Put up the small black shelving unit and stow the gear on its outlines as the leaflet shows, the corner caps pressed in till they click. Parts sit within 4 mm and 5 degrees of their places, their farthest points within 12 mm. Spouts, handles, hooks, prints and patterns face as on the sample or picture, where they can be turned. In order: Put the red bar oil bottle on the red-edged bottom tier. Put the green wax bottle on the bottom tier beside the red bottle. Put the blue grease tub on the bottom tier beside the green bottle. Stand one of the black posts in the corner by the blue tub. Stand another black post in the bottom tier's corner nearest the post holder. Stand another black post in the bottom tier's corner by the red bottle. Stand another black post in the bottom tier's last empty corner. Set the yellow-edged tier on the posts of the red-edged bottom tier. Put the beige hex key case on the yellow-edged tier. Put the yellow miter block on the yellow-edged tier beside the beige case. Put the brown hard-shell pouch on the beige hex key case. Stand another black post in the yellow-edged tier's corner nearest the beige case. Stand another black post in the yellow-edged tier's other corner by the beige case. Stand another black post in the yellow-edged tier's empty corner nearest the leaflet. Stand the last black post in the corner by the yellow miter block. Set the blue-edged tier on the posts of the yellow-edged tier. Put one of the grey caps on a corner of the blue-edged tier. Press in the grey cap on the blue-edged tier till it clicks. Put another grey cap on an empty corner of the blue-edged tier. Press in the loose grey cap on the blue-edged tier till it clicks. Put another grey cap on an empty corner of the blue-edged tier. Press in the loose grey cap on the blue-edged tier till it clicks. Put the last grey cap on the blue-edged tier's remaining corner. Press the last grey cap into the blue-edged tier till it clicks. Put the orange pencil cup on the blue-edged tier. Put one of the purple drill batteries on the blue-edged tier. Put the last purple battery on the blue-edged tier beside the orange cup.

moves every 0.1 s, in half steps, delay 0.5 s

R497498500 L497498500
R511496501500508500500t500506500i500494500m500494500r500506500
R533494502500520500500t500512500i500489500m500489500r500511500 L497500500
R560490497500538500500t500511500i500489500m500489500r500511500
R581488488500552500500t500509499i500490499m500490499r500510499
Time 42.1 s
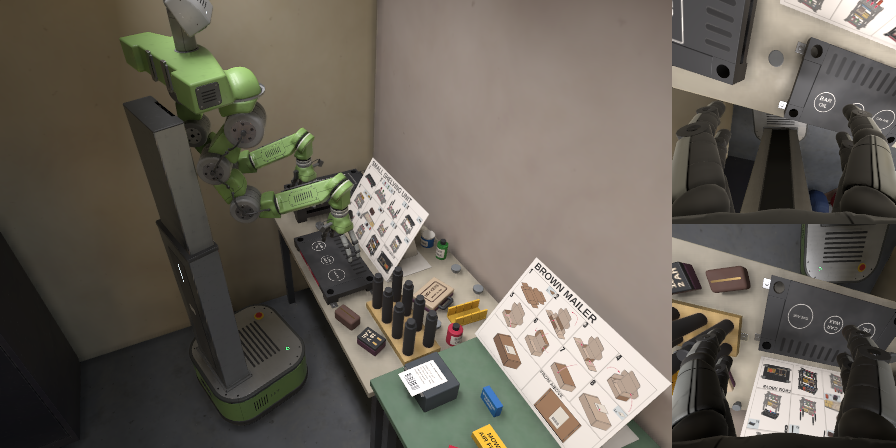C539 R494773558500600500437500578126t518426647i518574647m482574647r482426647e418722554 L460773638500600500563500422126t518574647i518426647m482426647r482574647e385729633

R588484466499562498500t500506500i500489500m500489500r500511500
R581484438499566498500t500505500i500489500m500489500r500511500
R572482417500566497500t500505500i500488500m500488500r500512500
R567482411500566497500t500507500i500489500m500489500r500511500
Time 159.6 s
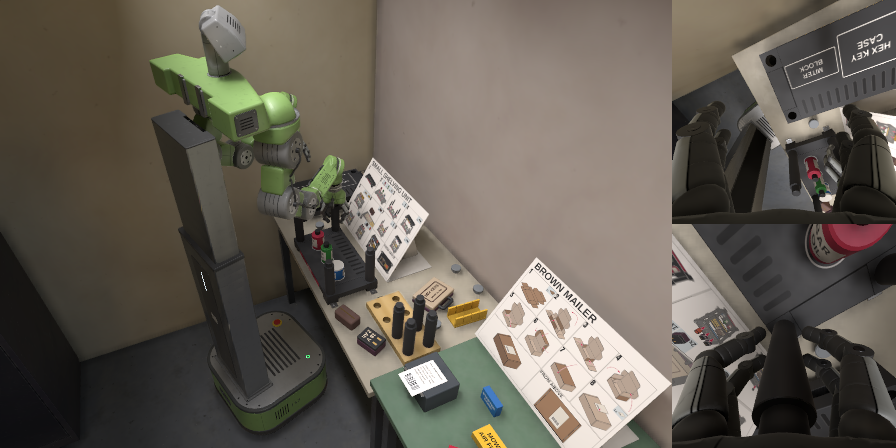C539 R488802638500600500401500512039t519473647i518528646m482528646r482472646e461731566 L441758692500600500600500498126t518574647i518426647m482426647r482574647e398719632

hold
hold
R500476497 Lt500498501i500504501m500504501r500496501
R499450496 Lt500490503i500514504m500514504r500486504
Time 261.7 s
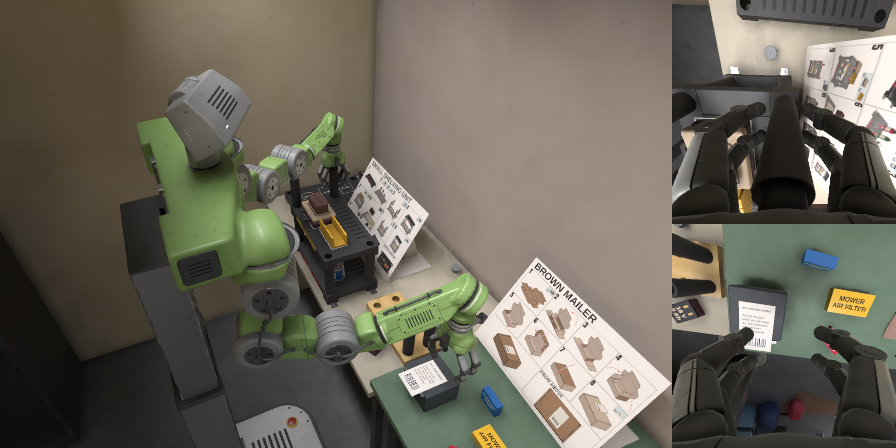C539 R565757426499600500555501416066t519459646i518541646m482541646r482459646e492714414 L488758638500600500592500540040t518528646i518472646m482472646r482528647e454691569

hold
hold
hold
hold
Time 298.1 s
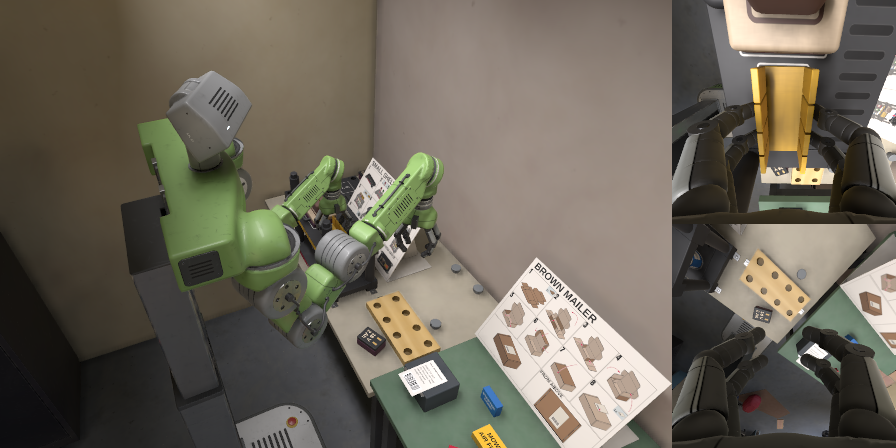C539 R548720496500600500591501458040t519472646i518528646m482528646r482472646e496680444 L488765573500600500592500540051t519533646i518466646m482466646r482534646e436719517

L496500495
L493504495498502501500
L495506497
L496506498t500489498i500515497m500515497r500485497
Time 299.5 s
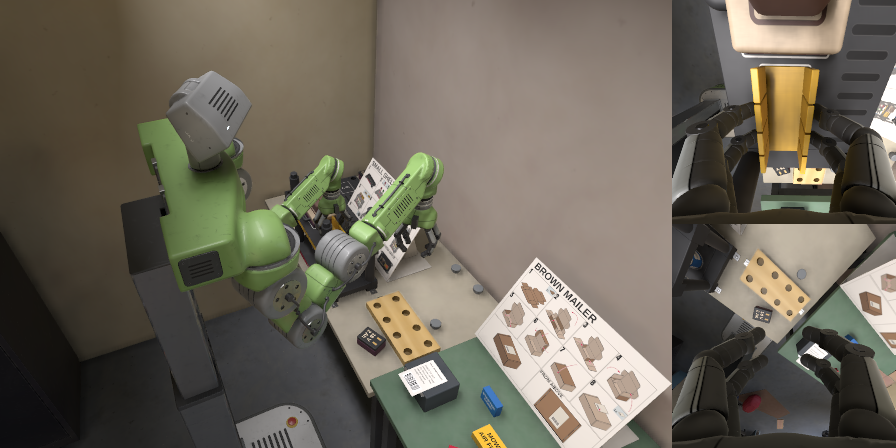C539 R548720496500600500591501458040t519472646i518528646m482528646r482472646e496680444 L487765573500600500592501539055t519536646i518464646m482464646r482536646e436719517

hold
Rt500494500i500506500m500506500r500494500 L499478496
R499498498t500493500i500507500m500508500r500492500 L502456499
R495500507500496497500t500494500 L511434507501500502500
R487502519502492496500 L527428520t500503500i500497500m500497500r500502500
R475506536502486493500r500499500 L552444538500500503500t500508500i500491500m500492500r500508500
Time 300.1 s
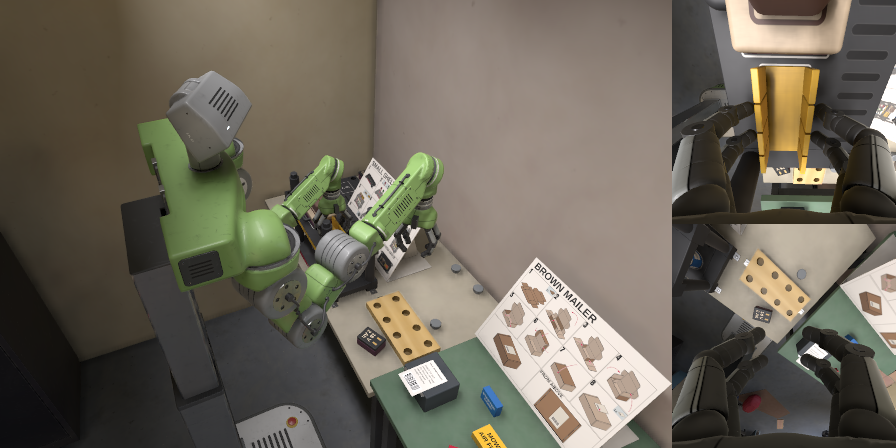C539 R548720496500600500591501458040t519472646i518528646m482528646r482472646e496680444 L487765573500600499592501539066t519541646i518459646m482459646r482541646e436719517

R465508552502480490500 L575468553498500504500t500513500i500486500m500487500r500513500
R454510561502476490500 L587484561497502505500t500516500i500483500m500484500r500517500
R449508560502474490500 L588488562498502504500t500516500i500483500m500482500r500518500
R444506554502476490500 L587488561500502503500t500517500i500482500m500482500r500518500
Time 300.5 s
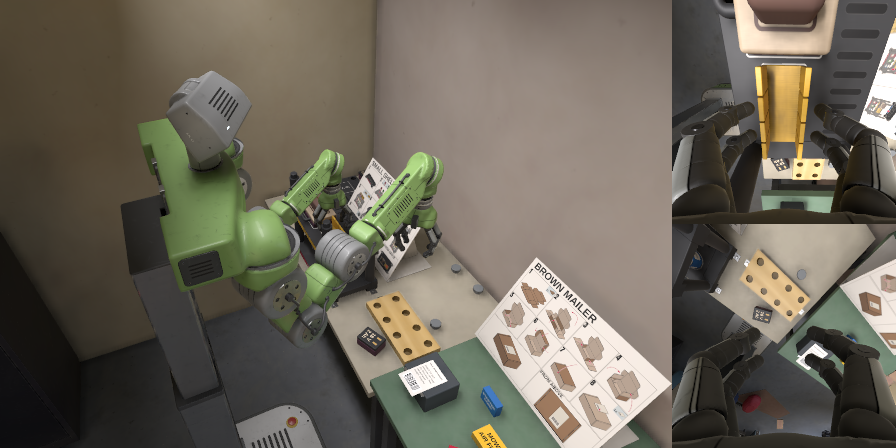C539 R548720497500600500591500459052t519466646i518534646m482534646r482466646e496681444 L488757573499600500592501539066t519541646i518459646m482459646r482541646e438715518

R443506547502478493500 L581488555501502502500
R452502537501482494500 L566490542t500507500
R465502526502486496500 L547492529503500500500
R480500514 L526496515
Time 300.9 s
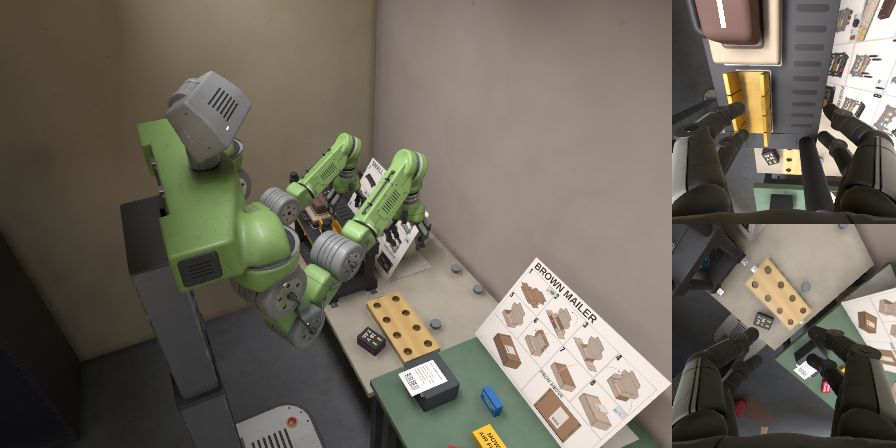C539 R542722507506600502596495471054t519465646i518535646m482535646r482465646e492684449 L502749583496600498592505538092t519554647i518446647m482446647r482554647e451706531

hold
R497498497500500500500
hold
hold
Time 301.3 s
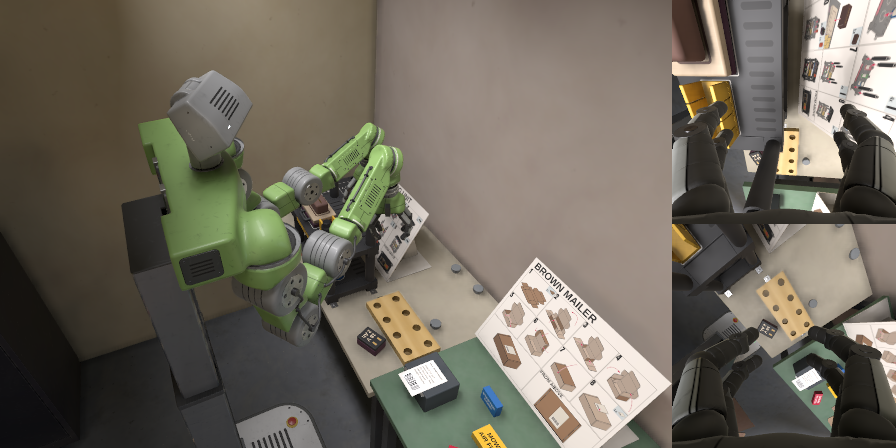C539 R532723518511599504598489486054t519465646i518535646m482535646r482465646e487687453 L518748594493600497592508537126t519572647i518428646m482428647r482572647e467697543

R499498496 B500503499
B501507499
B502512498
B503517497
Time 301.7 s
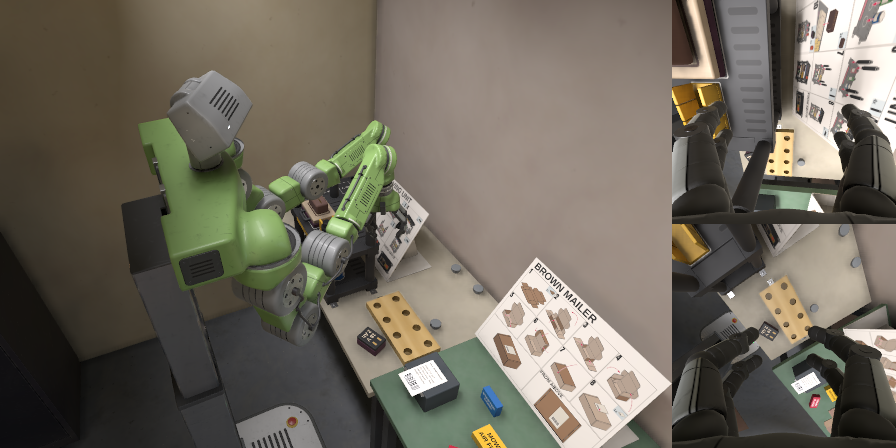C539 R530723520512599505599489489054t519465646i518535646m482535646r482465646e486687454 L522747597493600498592508538126t519573647i518428646m482428647r482572647e470695546

B504523496
B505529495
B505533494
B506537493
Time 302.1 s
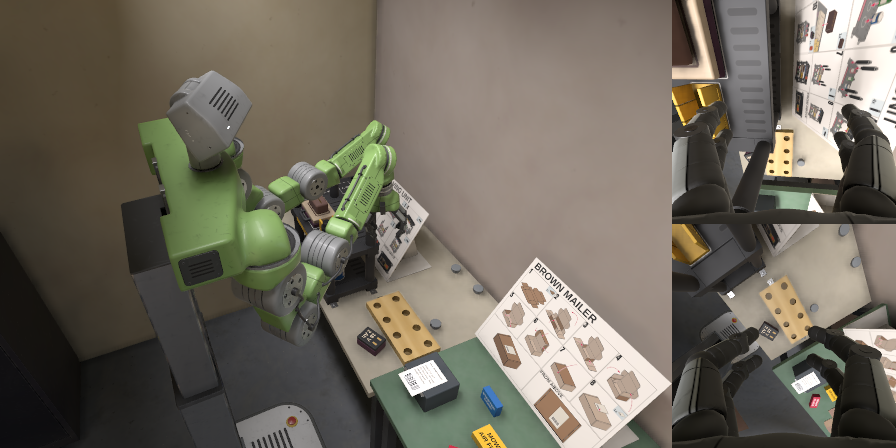C539 R529723520512599505599489489054t519465646i518535646m482535646r482465646e485687455 L522747597493600498592507537126t519573647i518428646m482428647r482572647e470695547

B507541492
B507545492
B508549491
B508552491
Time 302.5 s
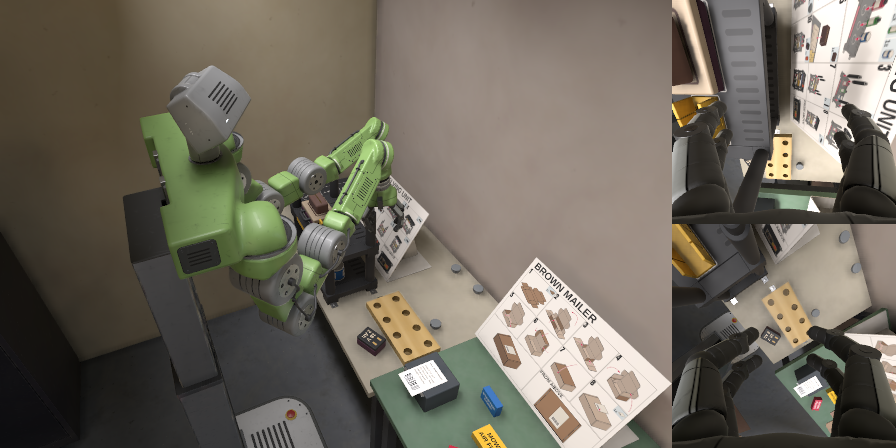C539 R528723528512599505599489488054t519465646i518535646m482535646r482465646e483687463 L521747605493600498593507536126t519573647i518428646m482428647r482572647e468695555

B509556490
B509558489
B510560489
B511562489
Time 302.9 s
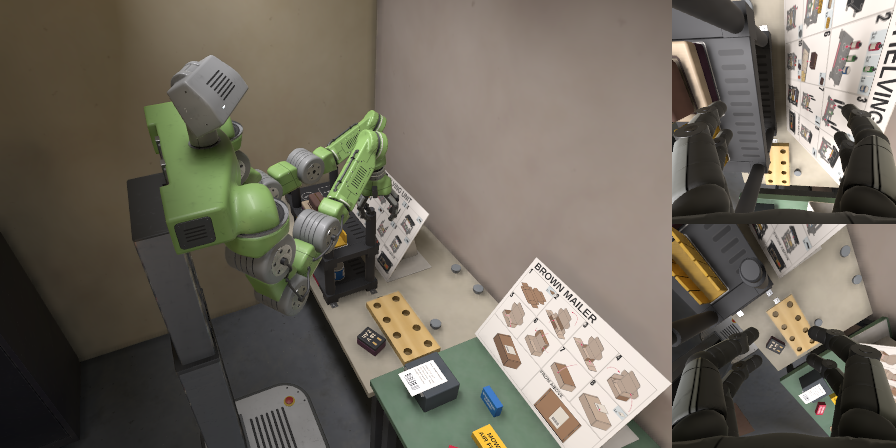C539 R526723540512599504598489486054t519465646i518535646m482535646r482465646e479687477 L520747617493600498594507535126t519573647i518428646m482428647r482572647e466695570

B511564488
B511565488
B511565488
B511565488
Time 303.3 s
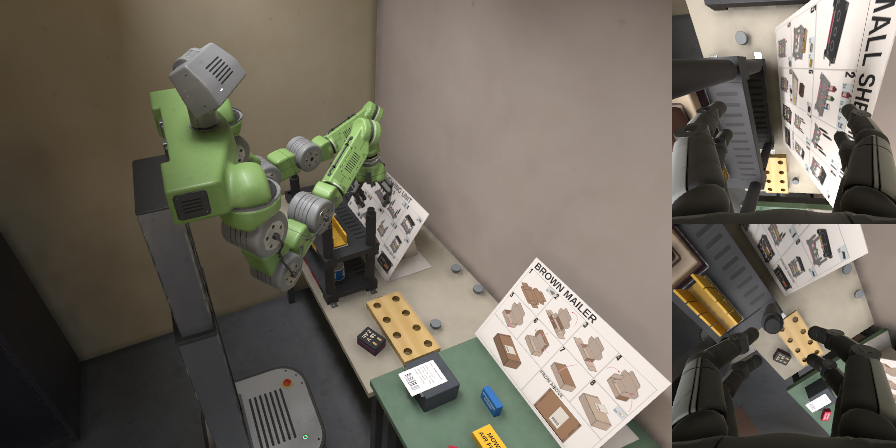C539 R522723561512599504598489483054t519465646i518535646m482535646r482465646e474687498 L519747638493600498595507532126t519573647i518428646m482428647r482572647e464695591

B511565488
B510564488
B510563489
B510561489
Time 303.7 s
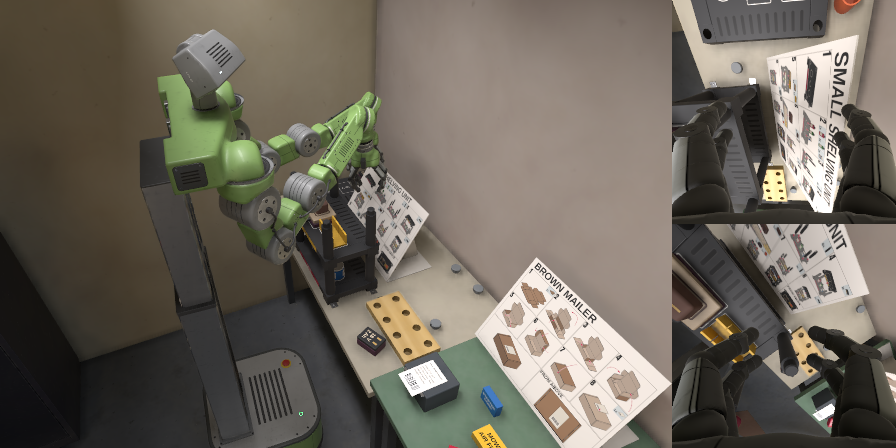C539 R519723583512599503597489480054t519465646i518535646m482535646r482465646e469687522 L519748660493600499596507528126t519573647i518428646m482428647r482572647e462695614

B510559489
B510557489
B509554490
B508550491
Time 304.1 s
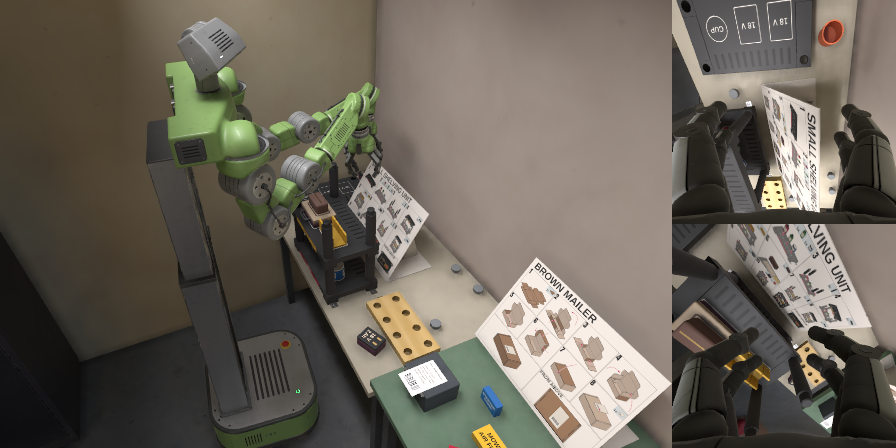C539 R517723606512599503597489477054t519465646i518535646m482535646r482465646e465687546 L519748683493600499596507525126t519573647i518428646m482428647r482572647e461695639

B507547491
B507543492
L498496494 B506540493
B506535494
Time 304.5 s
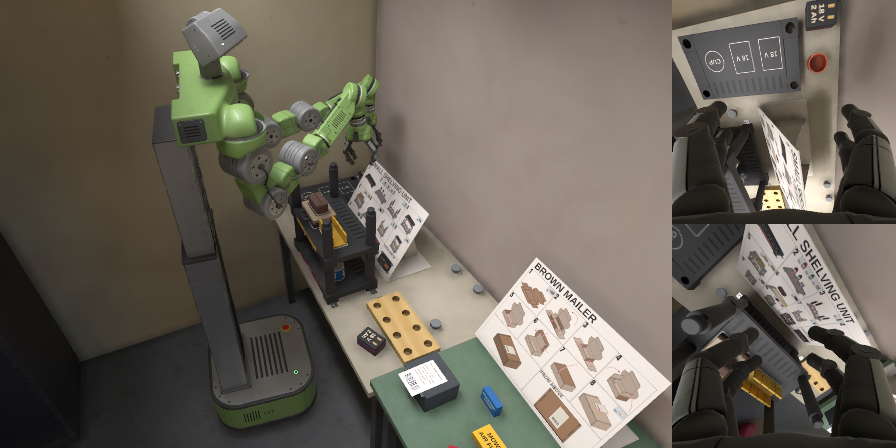C539 R516723627513599502596489474054t519465646i518535646m482535646r482465646e462687569 L520748704493600499597507522126t519573647i518428646m482428647r482572647e461695662

B505531494
B504525495
B503520496
B502515498
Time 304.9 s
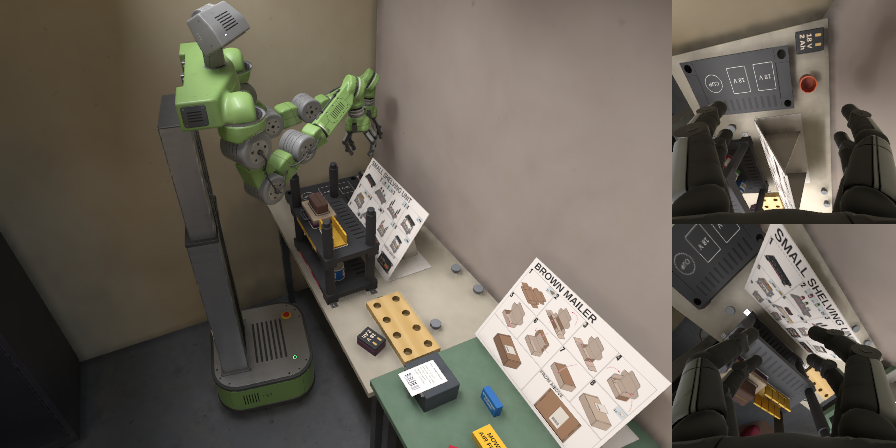C539 R515723644513599502595489471054t519465646i518535646m482535646r482465646e460687587 L522748721493600499598507520126t519573647i518428646m482428647r482572647e461695680

B502510499
hold
hold
hold
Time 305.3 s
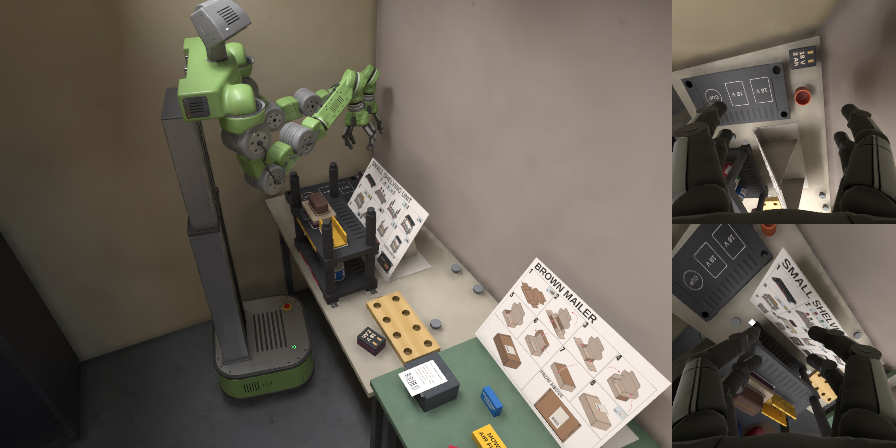C539 R515723655513599502595489470054t519465646i518535646m482535646r482465646e459687599 L523748732493600499598508518126t519573647i518428646m482428647r482572647e462695692

hold
hold
hold
R479512497500492500500 L490502498
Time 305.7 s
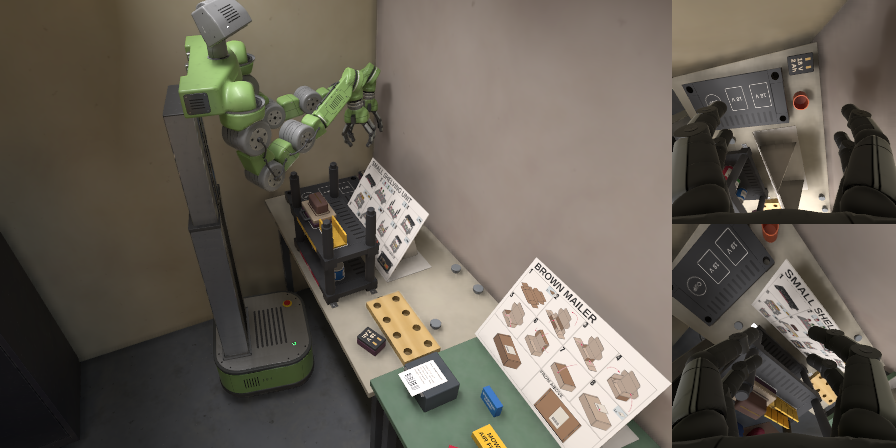C539 R515723659513599502594488469054t519465646i518535646m482535646r482465646e459687603 L523748736493600499598507518126t519573647i518428646m482428647r482572647e462695696

R460528489500484500500 L485506494497500500500
R435548481499476498500 L475508489497498500500
R418560477497470497500 L470508486500496500500
R409570474496464498500 L466512487500494500500
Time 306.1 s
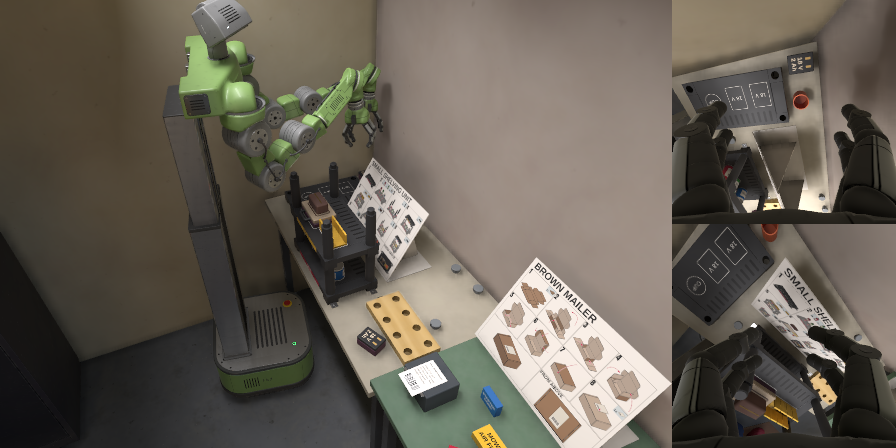C539 R515723659513599502594489469054t519465646i518535646m482535646r482465646e459687603 L523747735493600499598507518126t519573647i518428646m482428647r482572647e462695696

R407572476496462498500 L466514487
R408576477496462498500 L467516488498496501500
R411578477496462498500 L469516487500496503500
R411578477495462497500 L470516489500494503500
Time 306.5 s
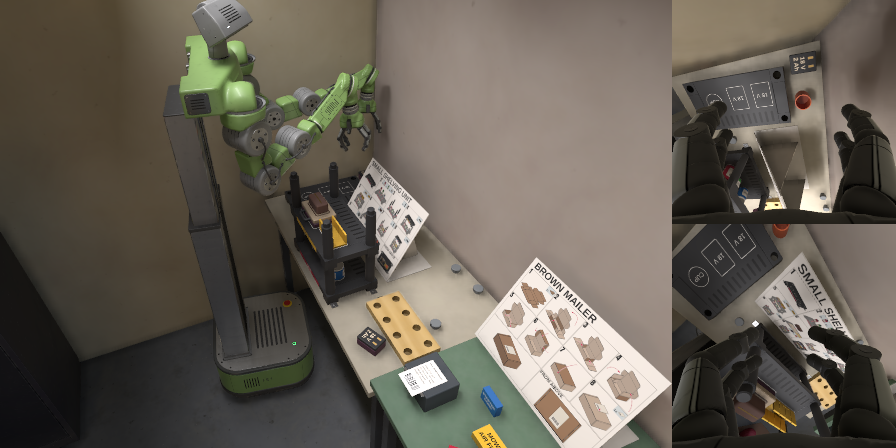C539 R508729658513599503597488479054t519465646i518535646m482535646r482465646e453693599 L521749735493600498598508518126t519573647i518428646m482428647r482572647e460697696

R411578477495462497500 L469516487
R411578477495460497500 L469516487498496501500
R413580476495458497500 L467516486498496501500
R415582479495458497500 L470514486500494503500
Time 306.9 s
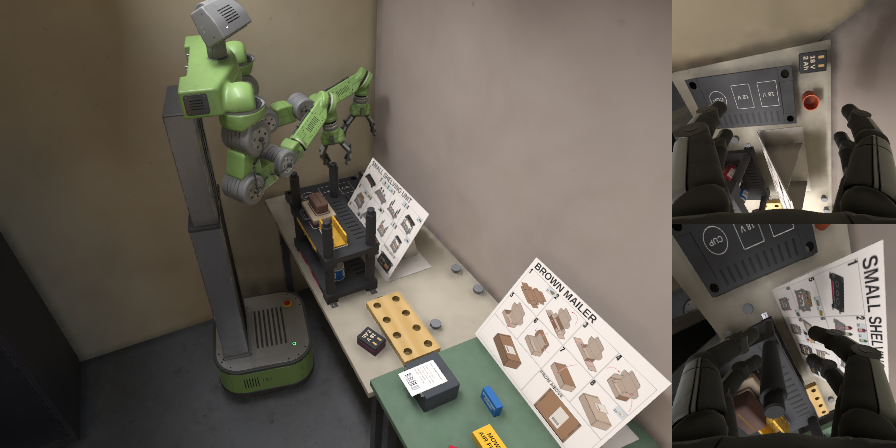C539 R490743653515599504599485505054t519465646i518535646m482535646r482465646e440705589 L514752733493600498597508521126t519573647i518428646m482428647r482572647e454702694

R418584479495458497500 L471516487
R419586481495456497500 L474518488500496503500
R424588483493452495500 L474520488500496503500
R433594485492446494500 L476520486500496503500
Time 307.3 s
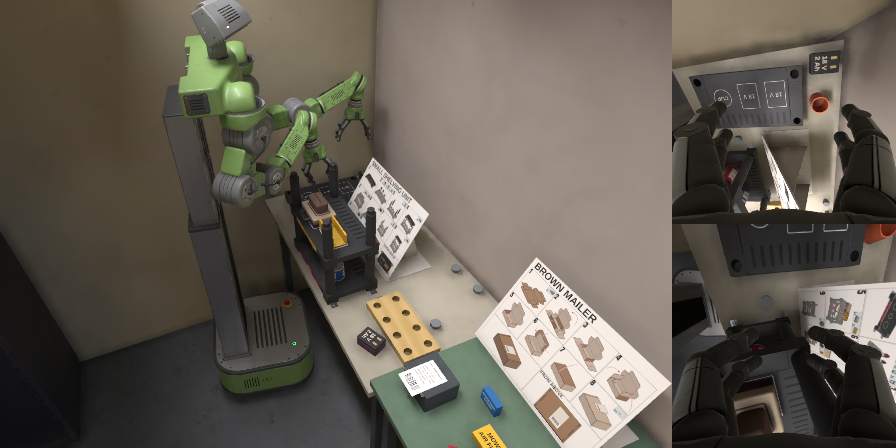C539 R472759650516599505593483532054t519465646i518535646m482535646r482465646e430715578 L508756731492600497597509524126t519573647i518428646m482428647r482572647e449706691

R444598492492442494500 L481522487498496501500
R463598502491438492500 L490530488498496504500
R478588518490436490500 L498538491
R482570535488434489500 L506554495498498504500
